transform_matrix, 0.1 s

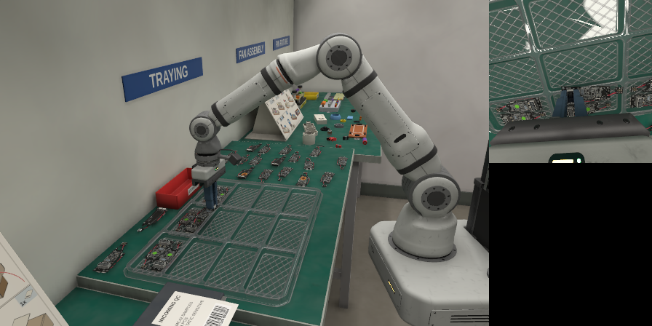R 619 -91 927, -1 0 -100, 38 93 0, 12. Base. Camera 490 873 1410, 3 -93 -35, -100 -2 -3
matrix: -0.927 0.375 -0.009 0.619 0.375 0.927 0.001 -0.091 0.009 -0.002 -1.000 0.927; gripper: 0.012
base: 0.000 0.000 0.000

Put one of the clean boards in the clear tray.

matrix: -0.936 0.352 -0.006 0.629 0.351 0.936 0.002 -0.027 0.006 0.000 -1.000 0.927; gripper: 0.009
base: 0.000 0.000 -0.001
